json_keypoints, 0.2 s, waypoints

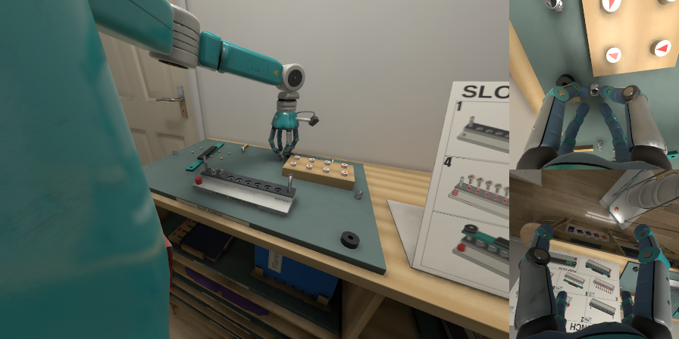R 383 -168 317, 0 0 -100, 0 100 0, 126, tips 0 -73 123, 72 0 123, 0 72 123, -72 0 123. L 518 463 58, 0 0 -100, -39 -92 0, 25, tips 0 19 123, 19 0 123, 0 -19 123, -19 0 123. Base. Head 55 28. Camera 129 75 268, 51 72 -47, 82 -57 0
{"right": {"points": [383.8, -168.0, 437.5, 383.3, -240.7, 317.2, 383.4, -94.6, 317.7], "thumb": [0.0, -72.6, 123.2], "index": [72.4, 0.0, 123.3], "middle": [0.0, 72.4, 123.3], "ring": [-72.4, 0.0, 123.3]}, "left": {"points": [517.3, 462.3, 177.6, 509.0, 441.9, 57.5, 526.3, 483.2, 57.6], "thumb": [0.0, 18.9, 122.9], "index": [19.4, 0.0, 123.5], "middle": [0.0, -19.2, 123.2], "ring": [-19.1, 0.0, 123.3]}, "base": [0.0, 0.0, 0.000], "head": [0.960, 0.488]}

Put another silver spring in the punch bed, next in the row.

{"right": {"points": [384.0, -167.9, 437.3, 383.5, -240.6, 317.1, 383.7, -94.5, 317.5]}, "left": {"points": [516.8, 462.1, 160.1, 508.4, 441.7, 40.0, 525.7, 483.0, 40.1], "thumb": [0.0, 19.0, 122.9], "index": [19.5, 0.0, 123.4], "middle": [0.0, -18.8, 123.4], "ring": [-19.2, 0.0, 123.3]}, "head": [0.958, 0.488]}
